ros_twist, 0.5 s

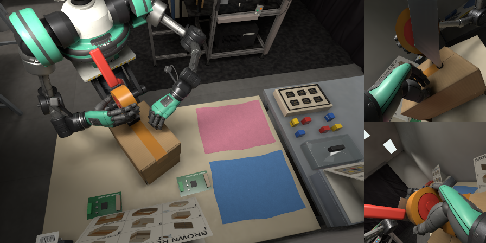R 393 -72 1127, -25 97 -8, 94 26 24, 96, tips 15 -7 123, 22 112 119, 4 113 123, -12 109 121, -29 107 101. L 473 4 1009, 1 -28 -96, -4 96 -28, 9, tips 15 -36 124, 21 -59 125, 4 -59 126, -12 -61 121, -27 -63 109. Base. Camera 866 -169 1711, -41 31 -86, 60 80 0

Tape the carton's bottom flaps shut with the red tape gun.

right_twist: {linear: {x: -0.062, y: -0.002, z: -0.004}, angular: {x: 0.01, y: -0.14, z: 0.01}}
right_gripper: {position: 0.089}
right_thumb: {thumb_x: 0.003, thumb_y: 0.000, thumb_z: 0.000}
right_index: {index_x: 0.000, index_y: 0.000, index_z: 0.000}
right_middle: {middle_x: 0.000, middle_y: 0.000, middle_z: 0.000}
right_ring: {ring_x: -0.002, ring_y: 0.001, ring_z: -0.001}
right_little: {little_x: 0.000, little_y: 0.000, little_z: 0.000}
left_twist: {linear: {x: 0.000, y: 0.000, z: 0.000}, angular: {x: 0.00, y: 0.00, z: 0.00}}
left_gripper: {position: 0.018}
left_thumb: {thumb_x: 0.000, thumb_y: 0.000, thumb_z: 0.000}
left_index: {index_x: 0.000, index_y: 0.000, index_z: 0.000}
left_middle: {middle_x: 0.000, middle_y: 0.000, middle_z: 0.000}
left_ring: {ring_x: 0.000, ring_y: 0.000, ring_z: 0.000}
left_little: {little_x: 0.000, little_y: 0.000, little_z: 0.000}
cmd_vel: {linear: {x: 0.000, y: 0.000}, angular: {z: 0.000}}
